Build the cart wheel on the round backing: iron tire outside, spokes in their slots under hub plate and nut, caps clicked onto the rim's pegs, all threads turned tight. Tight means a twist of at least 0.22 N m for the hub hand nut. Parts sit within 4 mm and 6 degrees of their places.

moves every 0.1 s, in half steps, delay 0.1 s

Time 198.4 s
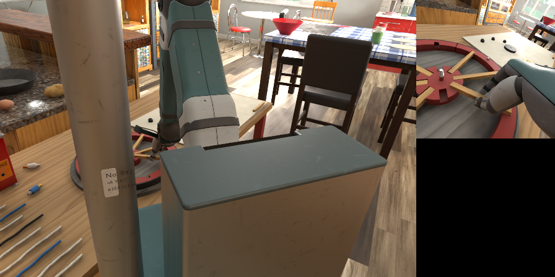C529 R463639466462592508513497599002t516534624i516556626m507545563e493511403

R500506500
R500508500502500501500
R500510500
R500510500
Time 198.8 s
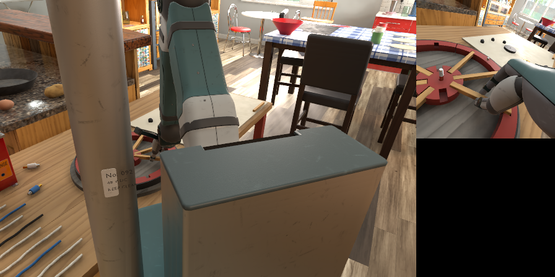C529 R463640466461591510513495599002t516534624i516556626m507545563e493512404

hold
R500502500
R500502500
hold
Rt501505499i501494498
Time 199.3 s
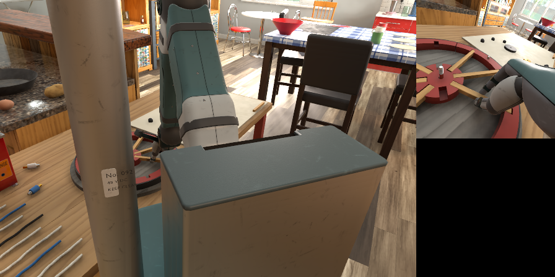C529 R463642466461591511514494599002t516534624i516556626m507545563e492513406

Rt500502500i500498500
Rt500499500i500501500
Rt500497500i500503500
Rt500495500i499505500
Rt500494500i499508499m500501503
Rt499498500i499506499m500499507
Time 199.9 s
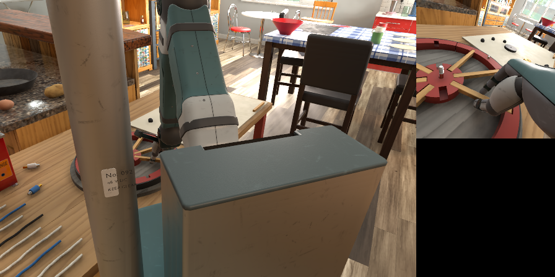C529 R463642466461591511514494599008t516530624i516560626m507545564e492513406

Rt500501500i500503499m500499504
R500496500t500502500m500497505
R500480500i500499500m499499504
R502460501t500499500i500501500m499500505
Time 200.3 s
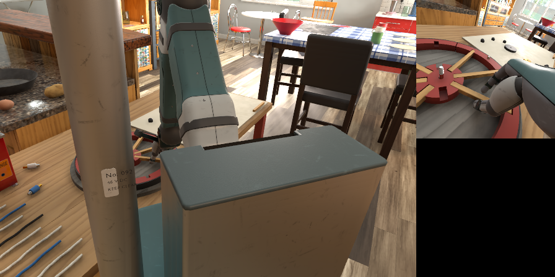C529 R463641466461591510514494599009t515529624i515564625m507543570e492513406

R509440509500504500500m500500502
R521432525497508501500m500501502
R545450556497514501500
R565478585497520501500
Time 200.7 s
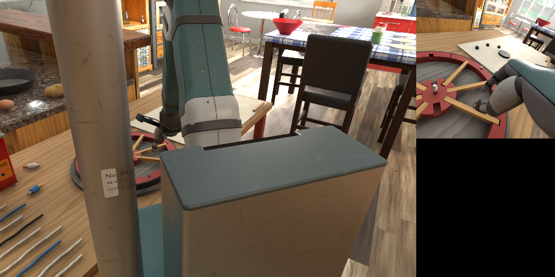C529 R466629470461591511517495598011t515528624i515565625m506543574e496506397

R579496602497524501500
R583500604497522501500
R584500600499522502500
R586500601499522502500
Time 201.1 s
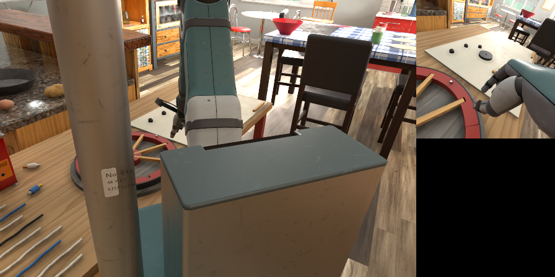C529 R482628490462591515533498594011t515528624i515566625m506544574e502509403

R587500604499520502500
R586502601500518500500
R584506598500516500500
R578516592499516502500
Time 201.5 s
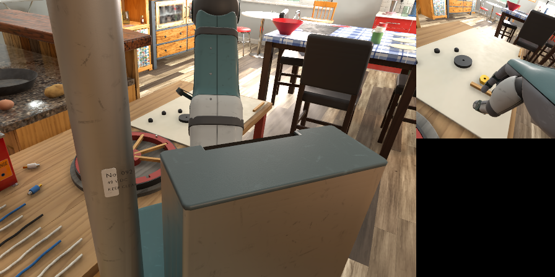C529 R499628512464591519546499589011t515528624i515566625m506544574e508516412

R554536561
R528554529500504500500
R511554508
R505540503
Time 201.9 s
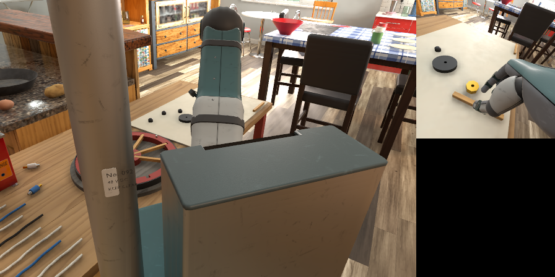C529 R508636523464591520551501586011t515528624i515566625m506544574e513527421

R502522501
hold
R500500500
hold
R501502498
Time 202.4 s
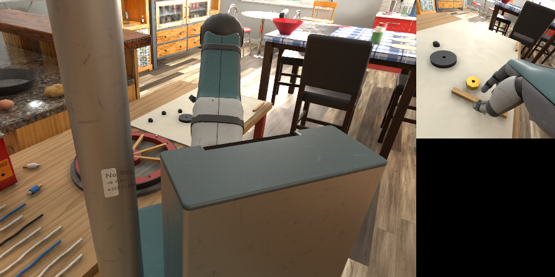C529 R508640523464591521551500586011t515528624i515566625m506544574e513530424

R501514498
R500524500
R500528500
R500522500501498498500
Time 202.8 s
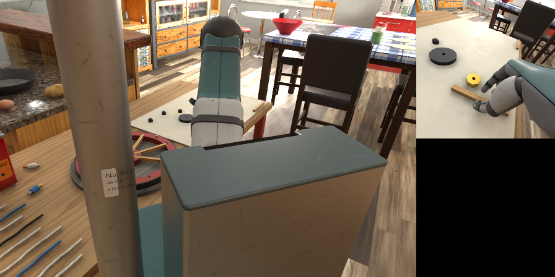C529 R508643523464591521551500586011t515528624i515566625m506544574e513532425

hold
hold
hold
Rt500505500i500496500
hold
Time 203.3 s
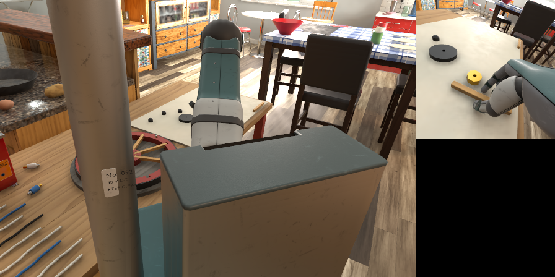C529 R508645523465591521550499586011t515528624i515565625m506544574e513534426

Rt500505500
Rt500505500i500496500
Ri500496500
Rt499505500i500496500
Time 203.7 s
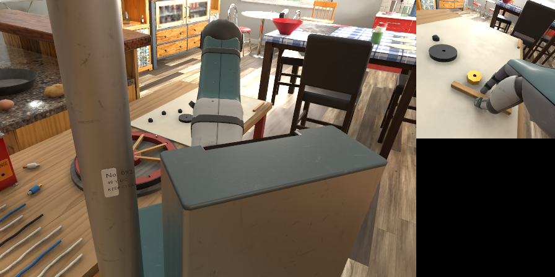C529 R508645523465591521550499586003t516535625i516561625m506544574e513534426

Rt500501500i500499500
Rt500506498i501494498m500500499
R500502500t501512496i502489496m500500497
Rt501516494i502485494
Ri502486495m500500497
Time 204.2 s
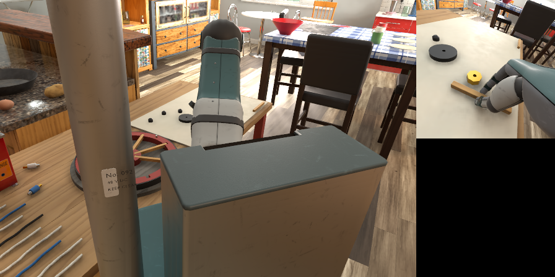C529 R508645523465591521550499586000t515536624i516559625m506544573e513534426

Ri502486495m500500497
Rm500500497
Rm500500497
hold
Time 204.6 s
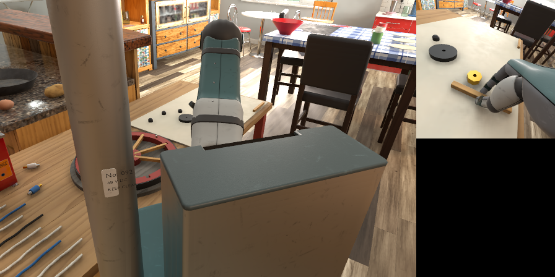C529 R508645523465591521550499586000t515537624i516559625m506544569e513534426

R500490500i503485495m500500497
R500470500
R499444497
R494420494t502514495i502485494m500500497
R471422473498496499500
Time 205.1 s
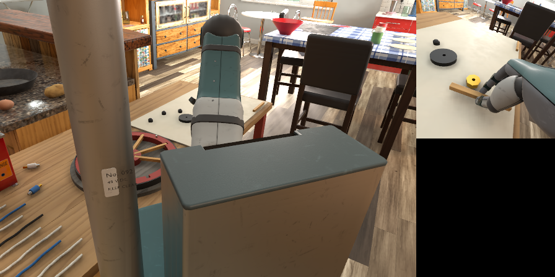C529 R508639523465591521550499586000t515538624i517559626m506544566e513530423

R440444443498490499500
R417470419498486499500
R408488409500482500500
R405498406500482500500
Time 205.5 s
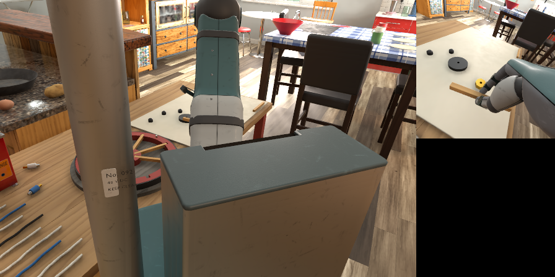C529 R498627512464591518545500589000t515537624i517558625m507544564e509518414

R405502403500480500500
R405502403497480501500
R406500401497478501500
R408500400500478500500
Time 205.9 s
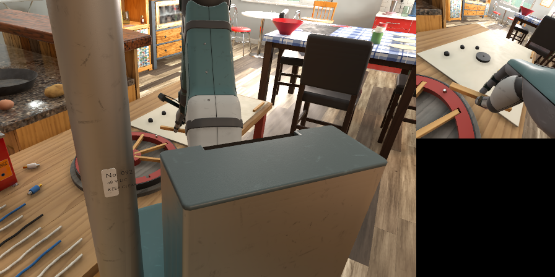C529 R479627492462591513532500595000t515537624i517558625m507544564e502510404

R409500399500476500500
R408502398499474502500
R408502398499474502500t503515495m500501499
R408500396497472501500
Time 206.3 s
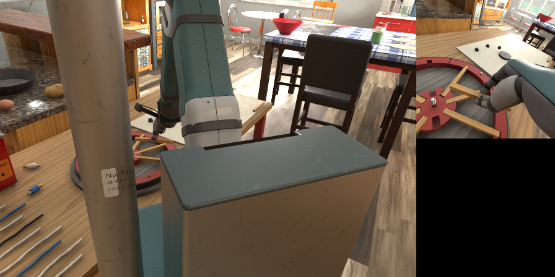C529 R461627471460591507515499599000t515537624i517558625m507544564e496505395

R408500396497470501500
R408500398499470502500
R407500399499468502500
R406500397500468500500
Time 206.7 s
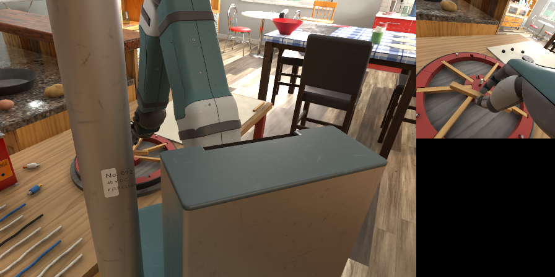C529 R443627449460591498495500600000t516537624i517558625m507545563e490502387

R406500397499466502500
R404500396499466502500
R404502396497466501500
R404500396497466501500
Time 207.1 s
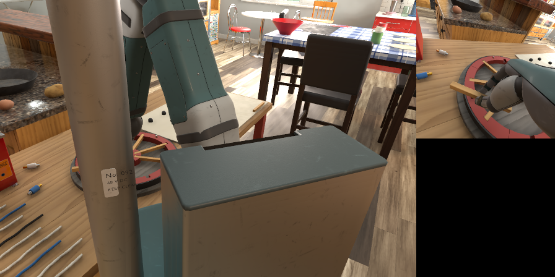C529 R425627429461592489472499596000t516537624i517558625m507545563e484501380

R407500395499466502500
R409500391499466502500
R411500391499466502500
R413500387499468502500
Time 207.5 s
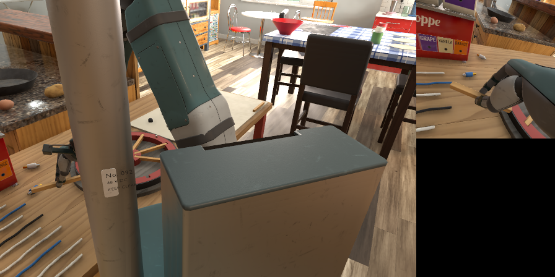C529 R407627407465592480450500587000t516537624i517558625m507545563e477502374

R420500384497468501500
R424500379498468499500
R430500378499468502500
R436500374499470502500
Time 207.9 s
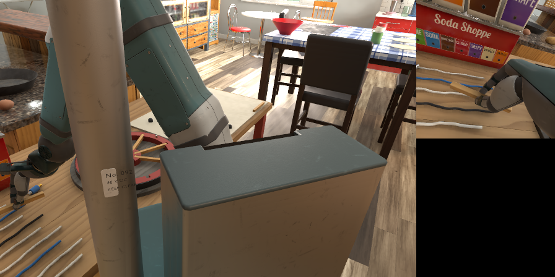C529 R391627384471592472432500573000t516537624i517558625m507545563e470504366

R442500371499470502500
R450500370499472502500
R455500369499472502500
R464500378498474499500t504515495
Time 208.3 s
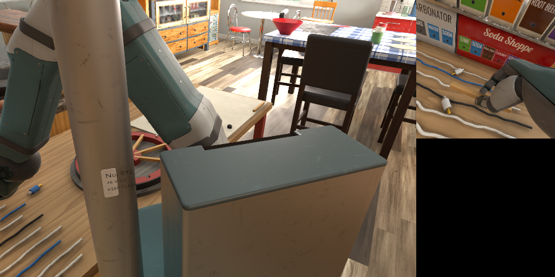C529 R380627359477592467418500557000t516537624i517558625m507545563e464506358

R475500395498478499500
R485500426499486502500
R493500462499494502500
hold
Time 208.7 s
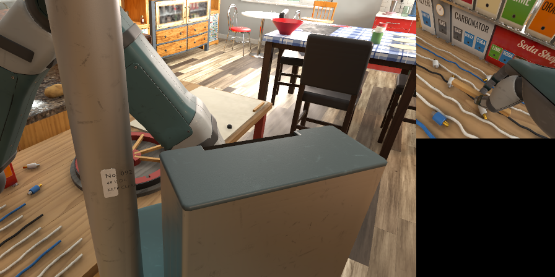C529 R374627339482592464410500544000t518537624i517558625m507545563e461508350

hold
R501500498500500500500t501515495
hold
hold
R500494500
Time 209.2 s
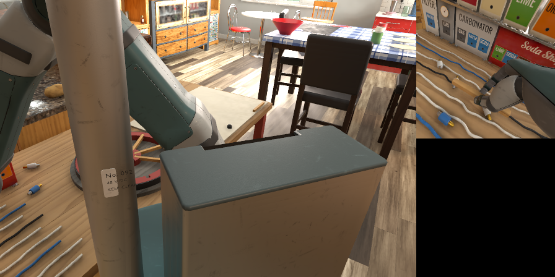C529 R374627337483591463410500543000t518537624i517558625m507545563e461508350

R500484500e500484500
R500472500t500515495e498472499
R500462500e498462499
R500454500e503456499
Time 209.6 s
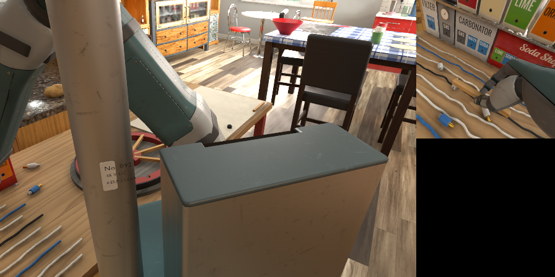C529 R374624337482591463410500543000t518537624i517558625m507545563e461505350

R500446500e507452499
R500450500e504454500
R500456500e500458500
R500458500e500458500
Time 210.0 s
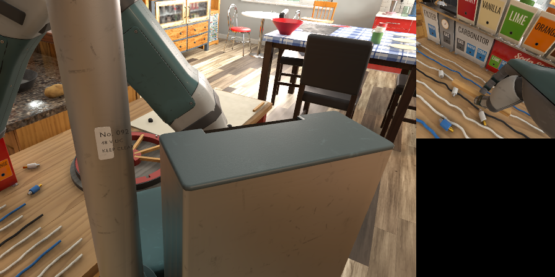C529 R374613337483591463410500543000t517537624i517558625m507545563e462495350

R500458500e500458500
R502456501e500458500
R500458500e498458499
R500458500e498458499
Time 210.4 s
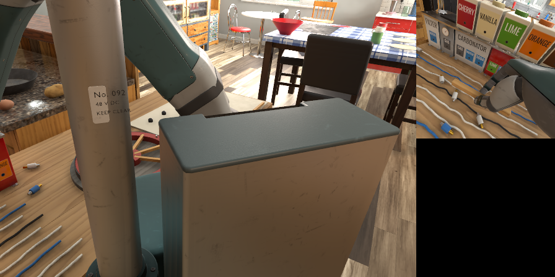C529 R374604337483591463410500543000t517537624i517558625m507545563e462486350

R500456500e500456500
R500456500e500456500
R500456500e500458500
R500458500e500458500
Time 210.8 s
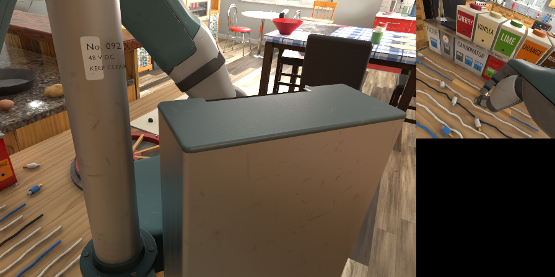C529 R374595337483591463410500543000t517537624i517558625m507545563e462477350

R500460500e500458500
R502460501e500458500
R502458501e500458500
R500458500e500458500
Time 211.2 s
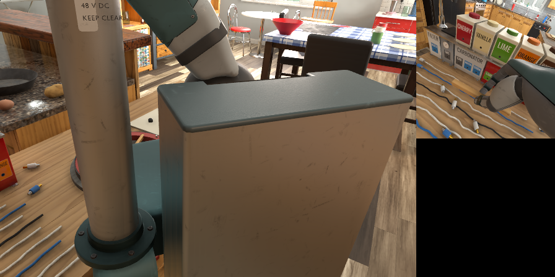C529 R374587337483591463410500543000t517537624i517558625m507545563e462468350

R501460498t500515494e498460499
R501464498e496462500
R500472500e491466500
R500484500e493480501
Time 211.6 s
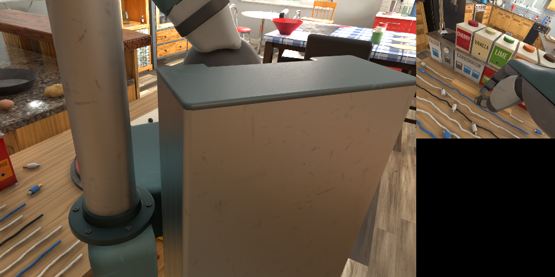C529 R374577337483591463410500543000t517537624i516558625m507545563e461458350

hold
hold
hold
hold
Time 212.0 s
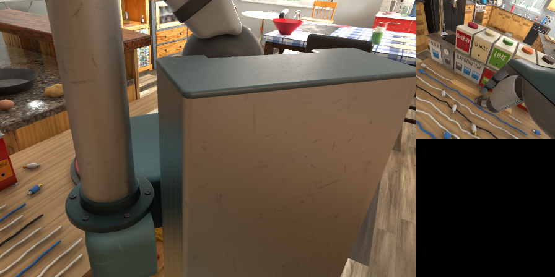C529 R374576337483591463410500543000t517537624i516558625m507545563e460457350

hold
B499500498
B498500491
B496500481
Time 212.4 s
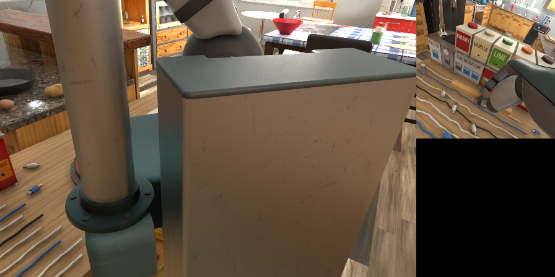C529 R374576337482591463410500543000t517537624i516558625m507545563e461457350

B493500471
R501498503 B491500461
B489500453
B487501445
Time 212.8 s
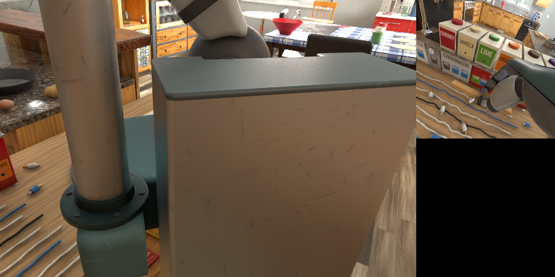C529 R376576349479591465415500552000t517537624i516558625m507545563e463457352

R501500503 B486501438
B485501433
B484501427
B483501422
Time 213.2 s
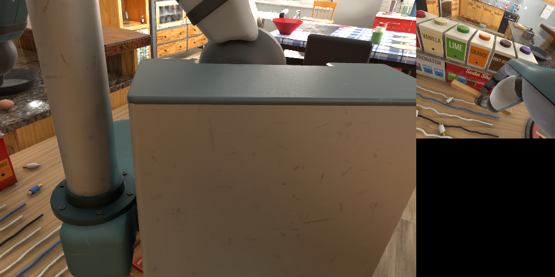C529 R382576371472591470427500568000t517537624i516558625m507545563e468457356

B483501421
B483501420
B483501421
B484501424
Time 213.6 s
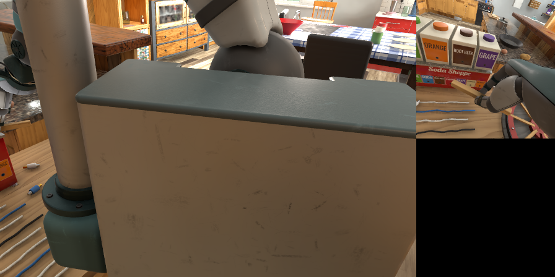C529 R396576394466591478445500583000t517537624i516558625m507545563e475457359

B485501427
B487501433
B488501439
B489501446
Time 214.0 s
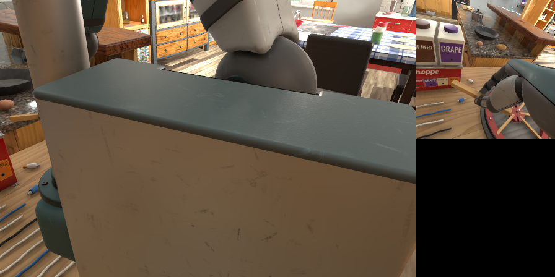C529 R412576411462591485463500593000t517537624i516558625m507545563e483457361

B491501455
B493501465
R500500500 B496501475
B498501485
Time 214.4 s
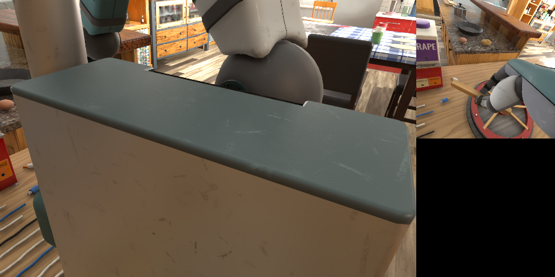C529 R422576420461591490475500597000t517537624i516558625m507545563e487457361

R498500499 B501501494
B506501497
B512501498
B518501495
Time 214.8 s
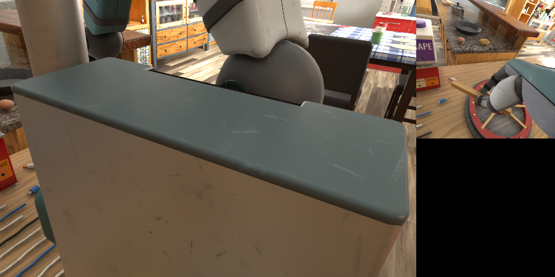C529 R423576421461591490475500597000t517537624i516558625m507545563e488457362

B524500493
B530500491
B535500490
B540500491
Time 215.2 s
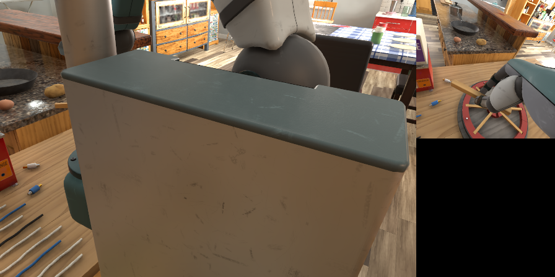C529 R428576430461591490475500597000t517537624i516558625m507545563e492457370

B545499490
B551499491
B555499492
B559498494
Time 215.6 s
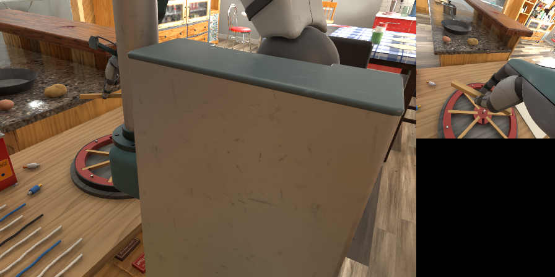C529 R438576448461591490475500597000t517537624i516558625m507545563e502457387

B563498494
B567498496
B569498498
B571498498
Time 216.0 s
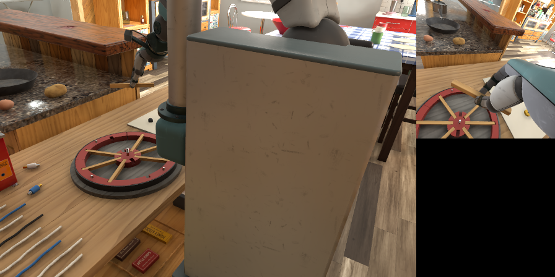C529 R452576472460591490476500597000t517537624i516558625m507545563e515457410

B574498500
B575499502
B576499503
B576499502
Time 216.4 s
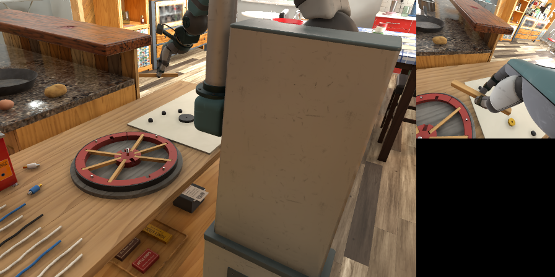C529 R468576500460591490476500597000t517537624i516558625m507545563e530457437

B576499502
B575499503
B574499503
B572499502
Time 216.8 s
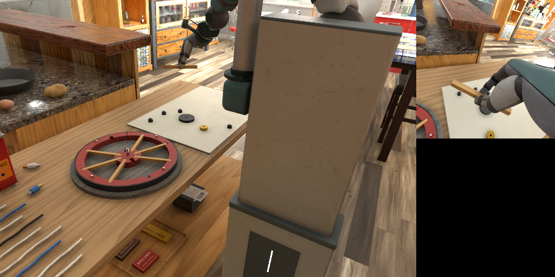C529 R483576528460591490476500597000t517537624i516558625m507545563e546457465

B571499502
B568500503
B564500503
B561500501
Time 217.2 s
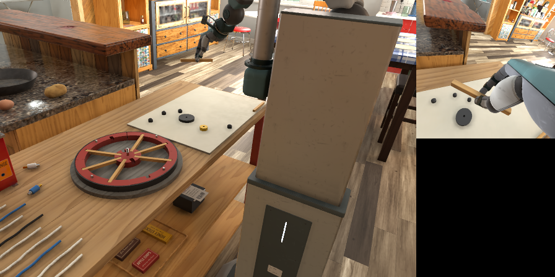C529 R497576553460591490476500597000t517537624i516558625m507545563e560457491

B557499500
B553500500
B548500502
B543500501
